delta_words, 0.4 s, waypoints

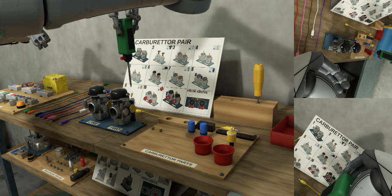R -71 54 898, 1 100 0, 61 -1 79, 35, tips 14 22 134, 27 73 135, 7 74 135, -11 47 60. L -415 45 1093, 28 -18 -94, -47 -88 3, 22, tips 15 -31 134, 25 -69 136, 6 -70 135, -11 -70 131. Base. Camera 1204, -2 30 95, 100 8 0

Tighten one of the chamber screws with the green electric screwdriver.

R left 16 down 13 near 2 tipaway 0 close 15t505548480i496474491m499476489r500500500 L right 1 open 1t500500501i500500500r500500500 B500500500
